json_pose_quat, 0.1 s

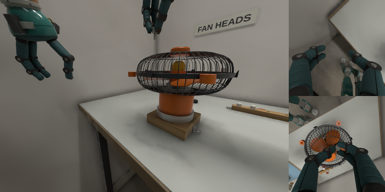R 458 67 265, 11 7 -99, 78 61 13, 2, tips 0 -11 145, 12 10 147, -12 7 146. L 405 358 149, 26 10 -96, 27 -96 -2, 58, tips 0 38 146, 12 -37 147, -12 -37 146. Base. Head 15 16. Camera 189 24 164, 93 25 -27, 26 -97 0
{"right": {"position": [0.458, 0.067, 0.265], "rotation": [0.033, 0.439, 0.896, 0.054], "gripper": 0.002, "thumb": [0.000, -0.011, 0.145], "index": [0.012, 0.010, 0.147], "middle": [-0.012, 0.007, 0.146]}, "left": {"position": [0.405, 0.358, 0.149], "rotation": [0.031, -0.981, -0.135, -0.135], "gripper": 0.058, "thumb": [0.000, 0.038, 0.146], "index": [0.012, -0.037, 0.147], "middle": [-0.012, -0.037, 0.146]}, "base": [0.000, 0.000, 0.000], "head": [0.262, 0.278]}

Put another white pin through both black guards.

{"right": {"position": [0.443, 0.111, 0.240], "rotation": [0.008, 0.392, 0.920, 0.001], "gripper": 0.000, "thumb": [0.000, -0.006, 0.143], "index": [0.012, 0.004, 0.145], "middle": [-0.012, 0.004, 0.145]}, "left": {"rotation": [0.031, -0.981, -0.136, -0.135], "gripper": 0.059}}
